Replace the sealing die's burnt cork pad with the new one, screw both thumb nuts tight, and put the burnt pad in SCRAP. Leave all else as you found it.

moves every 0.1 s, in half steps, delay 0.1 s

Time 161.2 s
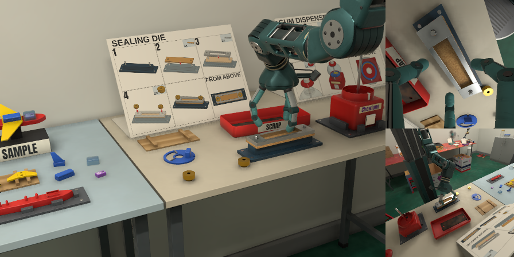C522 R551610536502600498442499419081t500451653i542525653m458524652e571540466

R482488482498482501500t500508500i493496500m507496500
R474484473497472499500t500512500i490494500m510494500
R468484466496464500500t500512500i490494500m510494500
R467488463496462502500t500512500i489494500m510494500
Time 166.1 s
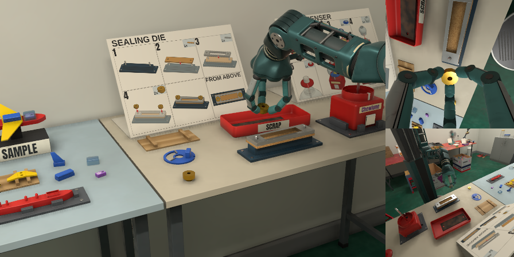C522 R540591520487595528504528404023t500480651i517510651m482510651e587547436

R537438522522518518500
R543460530511516513500
R550488538496516506500
R548522539481510498500
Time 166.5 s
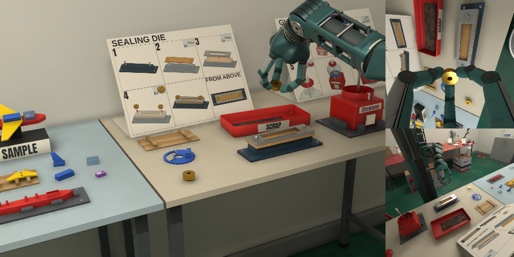C522 R549581526481589541488539409023t500480651i517510651m482510651e591547430

R542548537471504492500
R542560535465502488500
R542560535465502488500
R542558535465500488500
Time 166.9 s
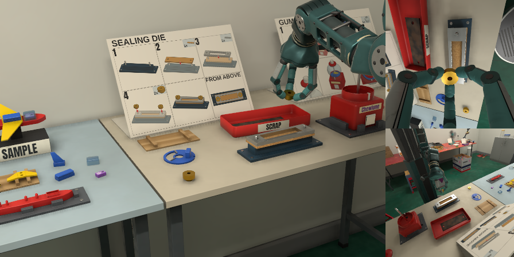C522 R558591533488597521486519403023t500480651i517510651m482510651e585547440

R542558533465500488500
R538552528470502488500
R532546525475502490500
R522540518483500493500
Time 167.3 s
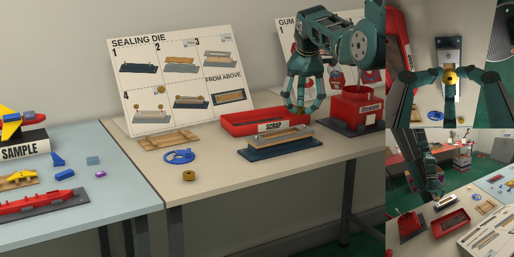C522 R567603539496600497486496401023t500480651i517510651m482510651e582544458

R512534512489500496500
R506520504
hold
hold
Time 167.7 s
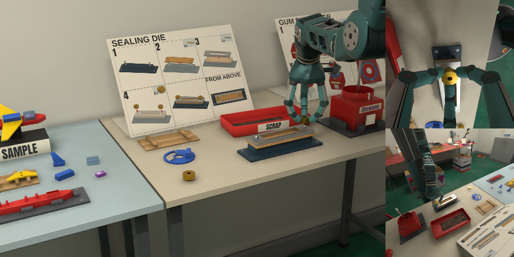C522 R570609541498599489486489402023t500480651i517510651m482510651e581542466

hold
R500502500
R500506500
R500508500i482489490m518488490
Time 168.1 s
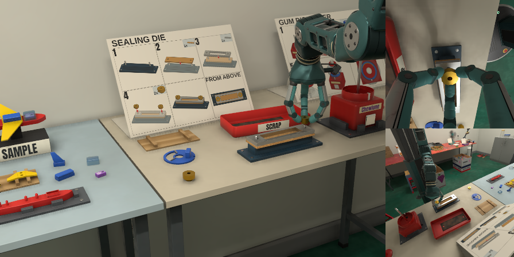C522 R570610541498599490485490402023t500480651i517510651m482510651e581542466

R500508500
R500508500
R500506500500504500500
R500504500500524500500i482489490m518488490
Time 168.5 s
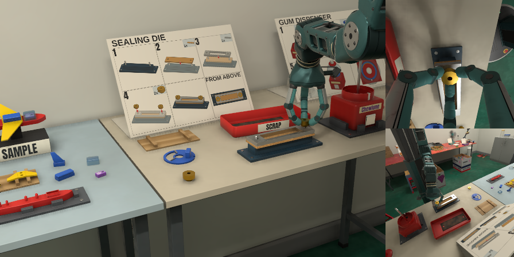C522 R570611541498599490485490402023t500480651i517510651m482510651e581542466

R500502500500548500500i482489490m518488489
R500502500500576500500i482489490m518488489
R500502500499596498500i482489490m518488489
R499502498499606498500i482489490m518488489
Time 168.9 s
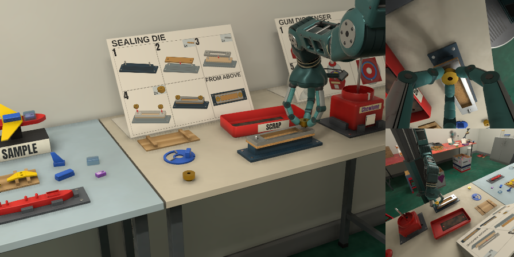C522 R570611541494599492446490417023t500480651i517510651m483510651e579541468

R499502498500610500500i482489490m518488490
R499502498498610501500i482489490m518488490
R499500498498610501500i482489490m518488490
R499500498498610501500i482489490m518488490
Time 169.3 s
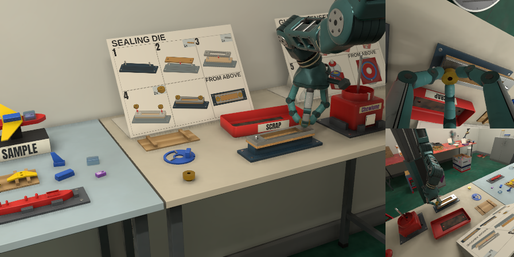C522 R570611541490599499402490481023t500480651i517510651m483510651e576537476

R497500499498610501500i482489490m518488489
R497500499498608501500i482489490m518488489
R497500499498608501500i482489490m518488489
R497500499498610501500i482489490m518488489
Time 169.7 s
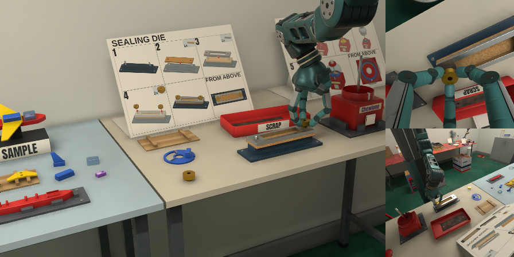C522 R570612541492599507419490557023t500480651i517510651m483510651e574530486

R497500499498608501500m518488489
R497500499501608502500m518488489
R498500501501610502500m518488489
R498500501501608502500m518488489
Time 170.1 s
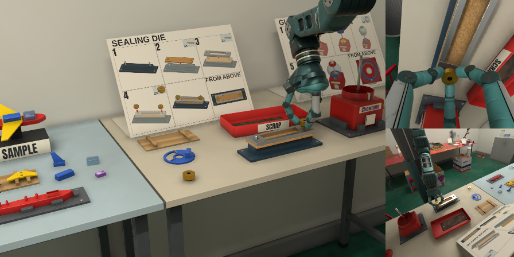C522 R569612541499599511485489598023t500480651i517510651m482510651e577525493

R498500501500608500500m518488489
R498500501500608500500i482489490m518488489
R498500501501608502500i482489490m518488489
R498500501501608502500i482489490m518488489
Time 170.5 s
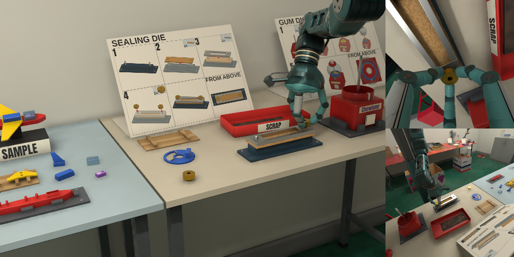C522 R569612541507599508560489579023t500480651i517510651m482510651e581528490

R498500501501608502500i482489490m518488489
R498500501500608500500i482489490m518488489
R500498500502610499500i482489490m518488489
R500498500502610499500i482489490m518488489
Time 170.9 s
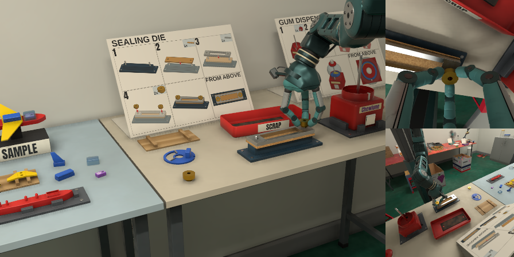C522 R569612541511599500599489511023t500480651i517510651m482510651e584535480

R500500500502608499500i482489490m518488489
R500500500500608500500i482489490m518488489
R500498500500604500500i482489490m518488489
R500498500502588499500i482489490m518488489
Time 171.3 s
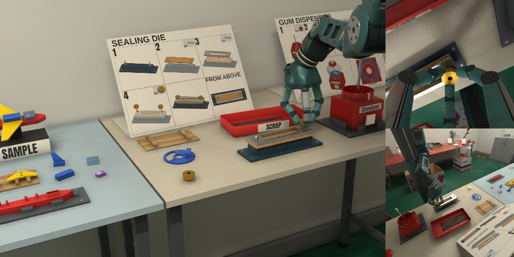C522 R569612541508599493577489436023t500480651i517510651m483510651e584540470

R500498500502564499500i482489490m518488490
R499498498502534499500i482489489m518488489
Ri482489489m518488489
R497498499499502498500i482489489m518488489
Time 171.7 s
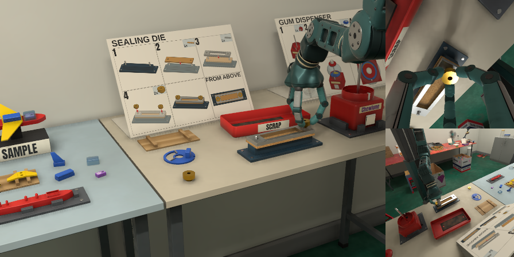C522 R569612541504600492546491412023t500480651i518510651m483510651e583542466

Ri482488489m518488489
Ri482488489m518488489
R499500498500500500500i482488489m518488489
Ri482488489m518488489
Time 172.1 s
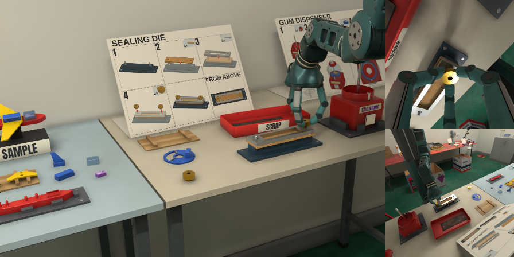C522 R569612541504600491545490411023t500480651i518510651m483510651e583542466

Ri482488489m518488489
Ri482488489m518488489
Rt500513494i484490491m515489491
R499498498499496498500t500505498i493496497m507495497
R497498499499490498500t500499500i501500500m499500500
R497498499497480499500t500499500
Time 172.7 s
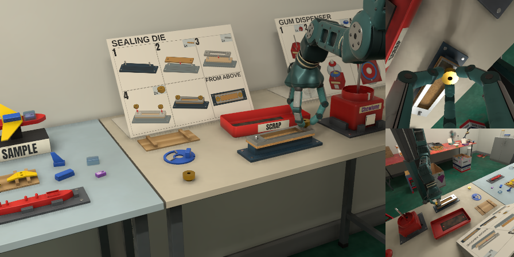C522 R569612541504600492546491411024t500480651i518510652m482510651e583542466

R499500498497470499500t500498500i501501500m499501500
R501500497499442498500t500498500i501500500m498501500
R499500498499412498500t500496500i503501500m496502500
R500500500500394500500i503502499
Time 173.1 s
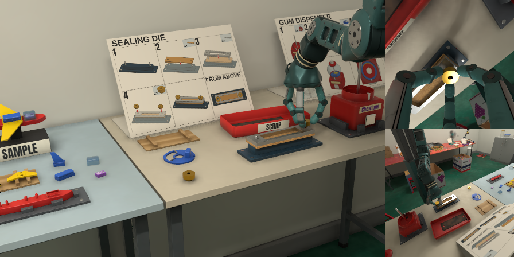C522 R569611541507599492567490426029t500477652i520512652m481511652e584541468

R500500500498390501500i502501499
R500500500498390501500t500498500i502501500m498501500
R500500500498390501500m498501501
R502500499500390500500t500498501
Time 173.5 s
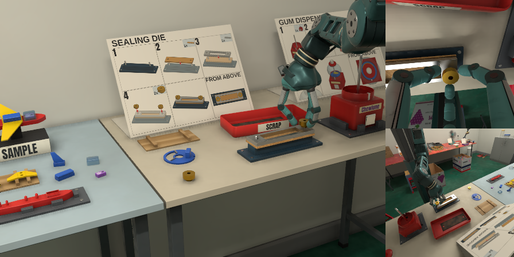C522 R569611541511599500599489496036t500474652i523513651m478513652e584537476

R500500500500390500500
R499500498498390501500m499501500
R500498500498392501500
R500498500500392500500i501501501
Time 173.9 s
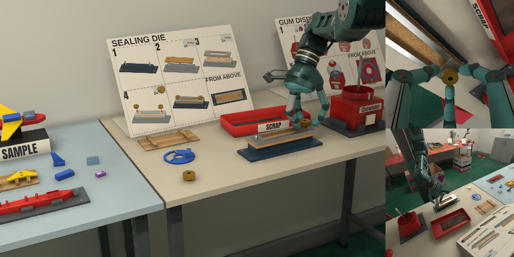C522 R569612541508599508571489570039t500472653i524514652m476514653e583531487

R500498500500390500500
R502500499499390498500
R500500500499390498500
R500500500500392500500
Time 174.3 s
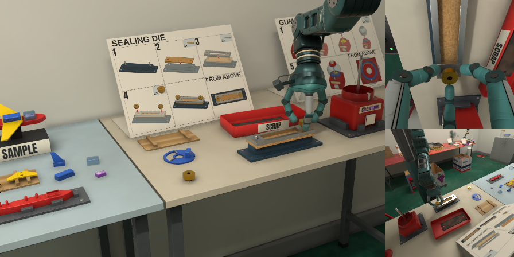C522 R569611541500599511498489599040t500472653i525514653m475514652e578525493

R500500500500392500500
R500500500499390498500
R499498503502390499500
R498500501502390499500
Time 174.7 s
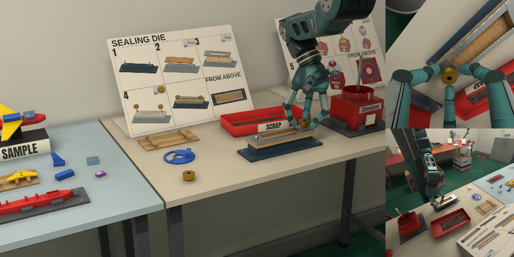C522 R569611541492599507427489567040t500472653i525514653m475514652e575528489

R500500500500390500500
R500500500500390500500
R500500500502390499500
R499502498502390499500
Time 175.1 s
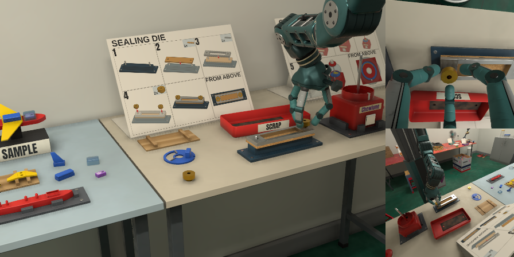C522 R569611541489599499401489493040t500472653i525514653m475514652e575535479

R499500498500392500500
R500500500500392500500
R500500500503392501500
R500500500503408501500
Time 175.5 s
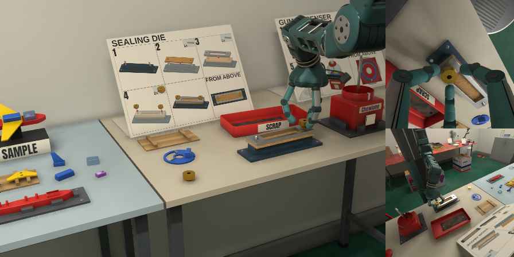C522 R569611541493599491437489423040t500472653i525514653m475514652e578540470

R500500500502430499500
R500500500500460500500
R500500500500484500500
hold
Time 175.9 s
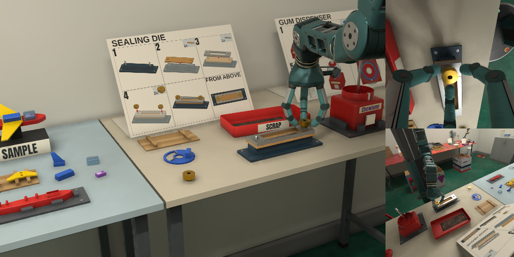C522 R569611541499599490484490402040t500472653i525514653m475514652e581542466

hold
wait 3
R501500497
hold
hold
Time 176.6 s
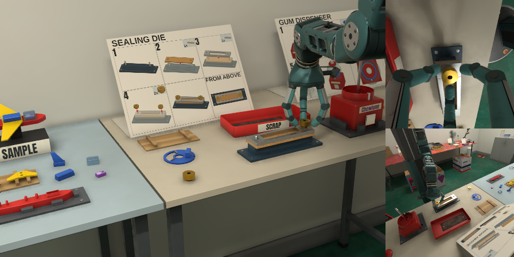C522 R569611541499599490486490402040t500472653i525514653m475514652e581542466

hold
Rt500505500i495497500m504498500
R500502500500502500500
Rt500505500i495497500m504498500
R501500502500502500500t500505500i495497500m504498500
